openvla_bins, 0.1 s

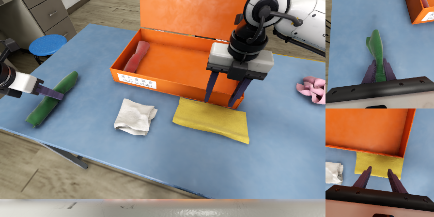R 172 -28 464, 0 58 82, 96 24 -17, 61. L -404 -50 570, 11 20 97, 96 23 -16, 26. Base. Head 0 55. Camera 462, 0 -57 -82

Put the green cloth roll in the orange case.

128 128 128 128 128 128 121 128 126 125 128 128 129 37 128 128 128 128 128
